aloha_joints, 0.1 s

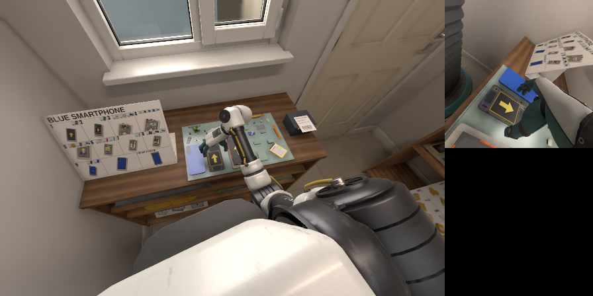R joints 14 5 101 43 -103 -66, 428 -154 68, -1 0 -100, 18 98 0, 84, tips 15 -3 124, 24 96 126, 6 97 125, -10 40 66, -21 39 59. Torso joints 380. Base. Camera 64 -31 708, 49 -21 -85, -39 -92 1
[0.253, 0.094, 1.769, 0.752, -1.802, -1.148, 0.87, 0.015, -0.003, 0.124, 0.024, 0.096, 0.126, 0.006, 0.097, 0.125, -0.010, 0.040, 0.066, -0.021, 0.039, 0.059, 0.380, 0.000, 0.000, 0.000]

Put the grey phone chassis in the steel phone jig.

[0.239, 0.084, 1.718, 0.730, -1.750, -1.198, 0.87, 0.015, -0.002, 0.124, 0.024, 0.096, 0.125, 0.006, 0.096, 0.125, -0.010, 0.040, 0.066, -0.021, 0.039, 0.060, 0.380, 0.000, 0.000, 0.000]
